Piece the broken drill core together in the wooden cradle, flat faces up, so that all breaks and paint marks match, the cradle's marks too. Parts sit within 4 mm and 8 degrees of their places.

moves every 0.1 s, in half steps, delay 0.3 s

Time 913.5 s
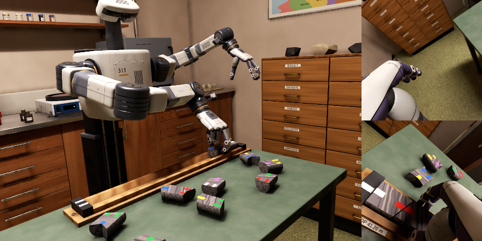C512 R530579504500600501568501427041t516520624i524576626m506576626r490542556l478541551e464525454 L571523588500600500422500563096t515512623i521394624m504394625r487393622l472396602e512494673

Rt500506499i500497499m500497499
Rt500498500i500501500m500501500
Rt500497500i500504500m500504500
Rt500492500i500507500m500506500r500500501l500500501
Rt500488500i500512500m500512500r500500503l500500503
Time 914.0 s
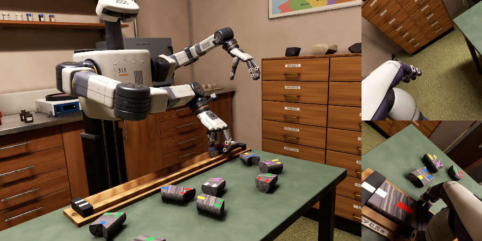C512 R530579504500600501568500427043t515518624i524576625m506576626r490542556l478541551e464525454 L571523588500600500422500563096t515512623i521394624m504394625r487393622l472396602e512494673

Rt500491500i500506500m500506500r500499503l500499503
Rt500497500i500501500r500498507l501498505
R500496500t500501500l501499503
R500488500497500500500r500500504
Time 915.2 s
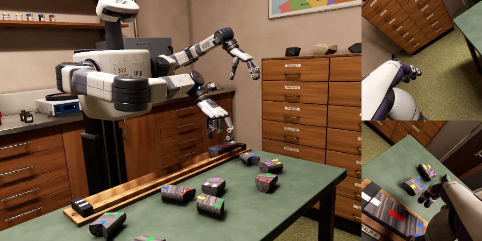C512 R532567502500600499576499435062t515508624i524585626m506585626r490540566l478540558e462517450 L571523588500600500422500563096t515512623i521394624m504394625r487393622l472396602e512494673

R568516444502410499500e471508477
R563518448502416499500e487508490
R554518456502428499500
R539514468500450497500
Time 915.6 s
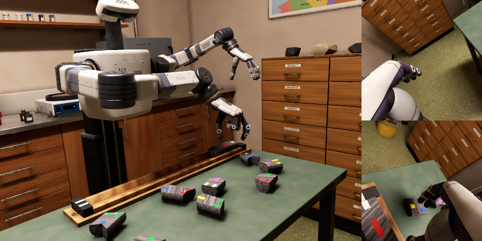C512 R544567492499600499599500485062t515508624i524585626m506585626r490540566l478539560e455516443 L571523588500600500422500563096t515512623i521394624m504394625r487393622l472396602e512494673

R523508484500472497500
hold
R502502499
hold
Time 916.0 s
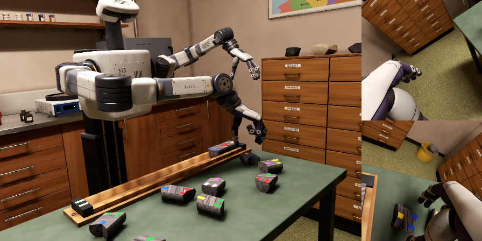C512 R554569485500600500596500527062t515508624i524585626m506585626r490540566l478539560e455518444 L571523588500600500422500563096t515512623i521394624m504394625r487393622l472396602e512495672

hold
hold
hold
R497518505501500502500
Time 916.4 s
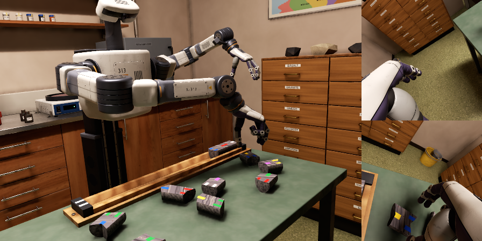C512 R554570484501600499596499529062t515508624i524585626m506585626r490540566l478539560e455518444 L571523588500600500422500563096t515512623i521394624m504394625r487393622l472396602e512495672

R496536511501498502500
R494552515
R496552514
R495546509
R498534504
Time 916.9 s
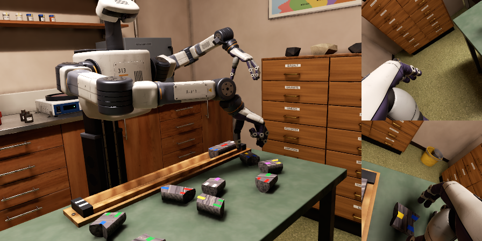C512 R554574486500600500595500530062t515508624i524585626m506585626r490540566l478539560e456521445 L571523588500600500422500563096t515512623i521394624m504394625r487393622l472396602e512495672

R500518500
hold
hold
hold
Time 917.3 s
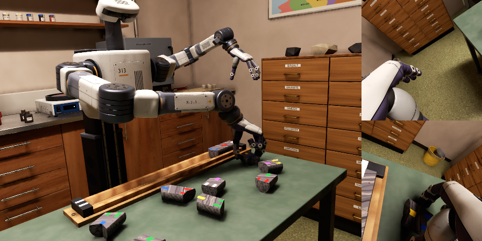C512 R553582487500600500595500530062t515508624i524585626m506585626r490540566l478539560e455525446 L571523588500600500422500563096t515512623i521394624m504394625r487393622l472396602e512495672

Rt500512500i500489500m500488500
hold
R500500500t500511500i500488500m500487500
Rt500501499i500499499m500498499
Rt501518496i499492498m500492497r500500498l501501498
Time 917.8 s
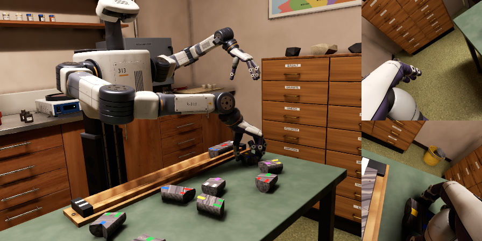C512 R553582487500600500595500530051t515513625i524579626m506579626r490540566l478539560e455525446 L571523588500600500422500563096t515512623i521394624m504394625r487393622l472396602e512495672

Rt503536489i498485496m499485494r500500497
Rt504543485i498480495m499480493l501501497
Ri498479495m499480492r500500497
R500492500t504543484i498476494m500477492r500500497l501500498
R500480500l500500498
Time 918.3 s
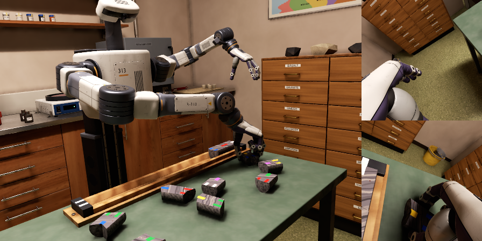C512 R553582487500600500595500530041t515519624i524575625m506575625r490540563l479540557e455525446 L571523588500600500422500563096t515512623i521394624m504394625r487393622l472396602e512495672

R500454500500498500500r500500497l500500498e501472494
R498424501500496500500e501454492
R491414502500486500500t504541485i497479494m498479492r500501497l500501498
R480430504500468500500t504538487i497481495m498481493l500501498
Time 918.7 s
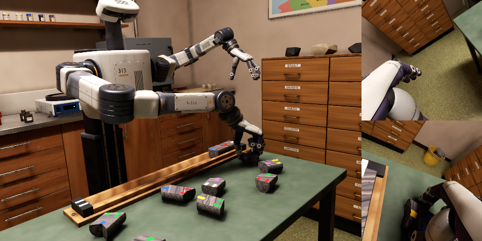C512 R553579487500600500595500530041t515518624i525574625m507574625r490540560l479540555e455523445 L571523588500600500422500563096t515512623i521394624m504394625r487393622l472396602e512495672

R465458505501446502500t504536489i497482496m499482494r500501498l500501498
R454482507501426502500t504535489i498482496r500501498l500501498
R445496506501414502500m500483494
R444500507500408500500r500501499
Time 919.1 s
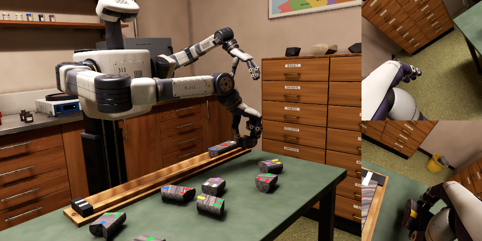C512 R550566488500600500588500548041t515518624i523574625m506574625r490541558l478541552e454518443 L571523588500600500422500563096t515512623i521394624m504394625r487393622l472396602e511494673

R441500510500406500500t503534490i498483496r500502499
R444500510500406500500e517508515
R441502510501406502500e522502518
R442502508501406502500e528498521
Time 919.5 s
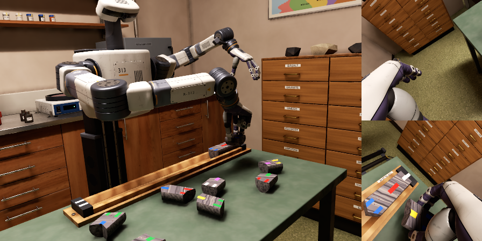C512 R539565489500600500547500588041t515518624i524574625m506574625r490542556l478542551e453522443 L571523588500600500422500563096t515512623i521394624m504394625r487393622l472396602e511494673

R441504510500406503500e527500524
R442510508498406501500t503536489i499482496e527500524
R445512509498410501500e527500524
R451514506498420501500e520494518
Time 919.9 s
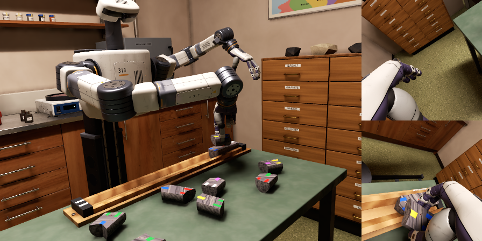C512 R528566490500600500487500599041t515518624i523574625m506574625r490543556l478542551e457523446 L571523588500600500422500563096t515512623i521394624m504394625r487393622l472396602e512495672

R461512506498438501500e514486511
R475508505498462501500e509480505
R488502502500482503500e505486503
Rt503535489e504490502
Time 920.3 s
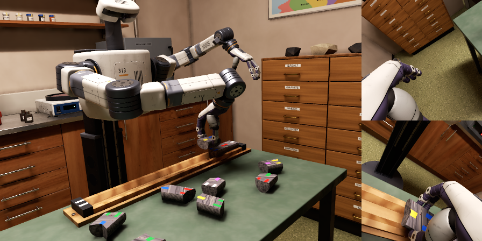C512 R519568492501600500439500579041t515518624i524574625m506574625r490543556l478542551e461522450 L571523588500600500422500563096t515512623i521394624m504394625r487393622l472396602e512495672

R499500498500498500500
R500500500
R500500500500500500500
hold
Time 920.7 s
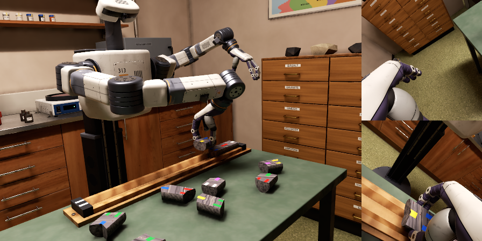C512 R517568492500600500432500574041t515518624i524574625m506574625r490543556l478542551e462520450 L571523588500600500422500563096t515512623i521394624m504394625r487393622l472396602e512495672

hold
R500512503
R500528503
R500540503
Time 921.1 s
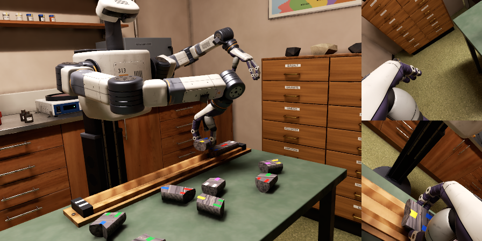C512 R517569492500600500432500574041t515518624i524574625m506574625r490543556l478542551e462520450 L571523588500600500422500563096t515512623i521394624m504394625r487393622l472396602e512495672

R500542503
R503536503
R504528505
R505518506
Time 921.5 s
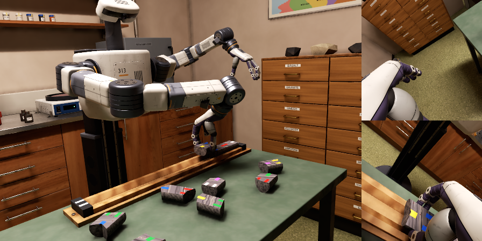C512 R517575493500600500432500574041t515518624i524574625m506574625r490543556l478542551e462523451 L571523588500600500422500563096t515512623i521394624m504394625r487393622l472396602e512495672

R505508506
hold
hold
hold
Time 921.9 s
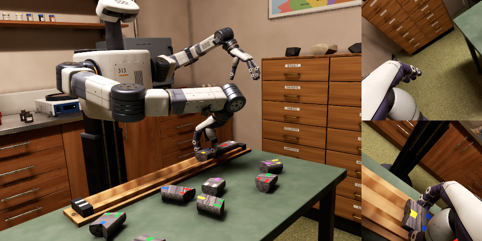C512 R518579494500600500432500574041t515518624i524574625m506574625r490543556l478542551e463526452 L571523588500600500422500563096t515512623i521394624m504394625r487393622l472396602e512495672

R500500500t502518497i499491499m500491498
Rt501500500i500499500m500499500
Rt500498500i500502500m500502500
Rt500497500i500504500m500504500
Rt500491499i500510499m500510499r500499502l500499501
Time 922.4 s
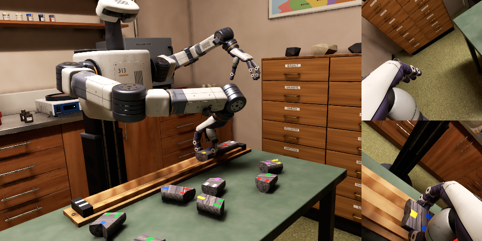C512 R518579494500600500432500574043t515516625i524574626m507574626r490543556l478542551e463526452 L571523588500600500422500563096t515512623i521394624m504394625r487393622l472396602e512495672

Rt500490499i499511499m500511499r500496504l501497503
Rt500494500i499506500m500506500r500499505l500499504
Rt500499500r500499503l501499503
R500494500r500500506l500501504
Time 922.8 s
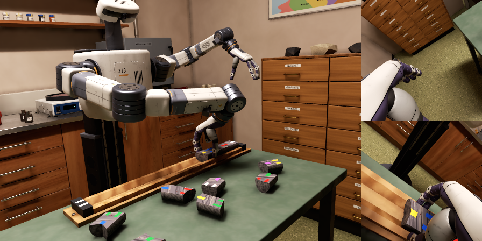C512 R518579494500600500432500574060t515509624i524584625m507584625r490542557l478540552e463526452 L571523588500600500422500563096t515512623i521394624m504394625r487393622l472396602e512495672

R500484500t500502500l501499504
R500464497r500499504l500499504
R499438496500502500500e497468490
R499430477500510497500r500500501l500500501e488464479
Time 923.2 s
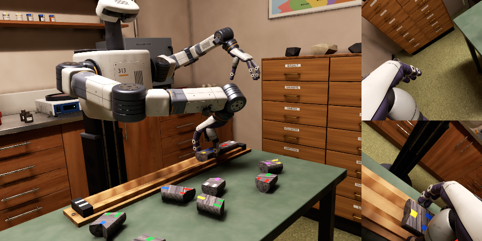C512 R518578494500600500432500574063t515507624i524585626m507585625r490541564l478540557e463525452 L571523588500600500422500563096t515512623i521394624m504394625r487393622l472396602e512495672

R498446453502524496500e471470464
R495470419502538496500
R494488389503552495500
R495496370505560493500
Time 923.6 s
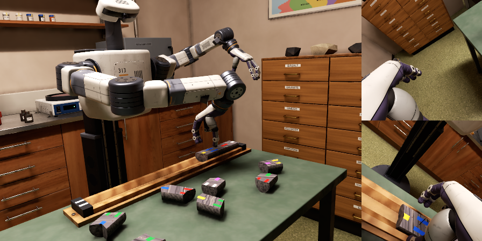C512 R518567490501600500437501578062t515508624i524585626m507585626r490540566l478539559e460520448 L571523588500600500422500563096t515512623i521394624m504394625r487393622l472396602e512495673

R494502366505564493500
R494500363502566493500e421496454
R494500366501564492500e424496461
R494500366498564491500e432496468
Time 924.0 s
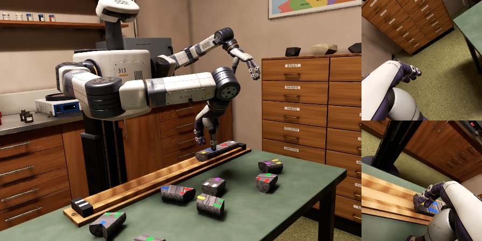C512 R517565467505600502470500595062t515508624i524585626m507585626r490540566l478539559e446520438 L571523588500600500422500563096t515512623i521394624m504394625r487393622l472396602e512495672

R494504366498564491500e440500474
R492508364498564491500e444500479
R492512367498564491500e455502483
R494516373496560493500e463502489
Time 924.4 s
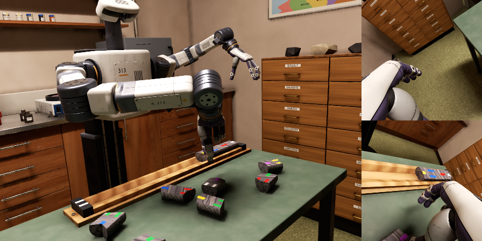C512 R516566441510599498513500599062t515508624i524585626m507585626r490540566l478539559e433519431 L571523588500600500422500563096t515512623i521394624m504394625r487393622l472396602e512495673

R496518387495556494500
R497516414496542495500
R498510447497526497500
R501504476497512497500
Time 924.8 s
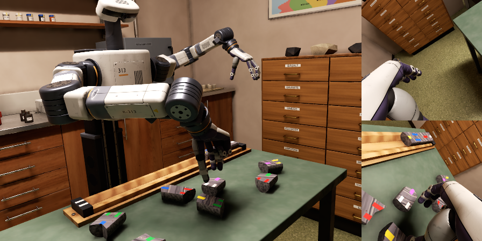C512 R515568416513599492551500586062t515508624i524585626m507585626r490540566l478539559e426520429 L571523588500600500422500563096t515512623i521394624m504394625r487393622l472396602e512494673

R501502492
hold
hold
hold
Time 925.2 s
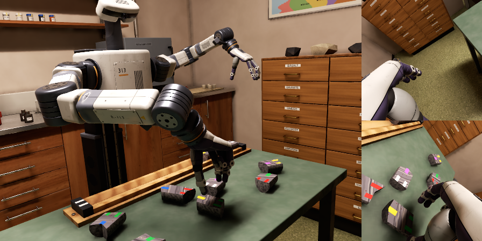C512 R515570409514598489562500579062t515508624i524585626m507585626r490540566l478539559e424520429 L571523588500600500422500563096t515512623i521394624m504394625r487393622l472396602e512494673

R495516504
R491534508
R486552511
R488554510
R492546506501500502500
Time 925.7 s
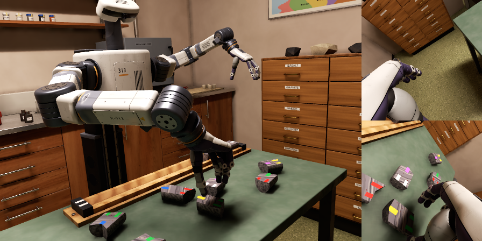C512 R514573409514598489562500579062t515508624i524585626m507585626r490540566l478539559e423522429 L571523588500600500422500563096t515512623i521394624m504394625r487393622l472396602e512494673

R497534503
hold
hold
R500500500
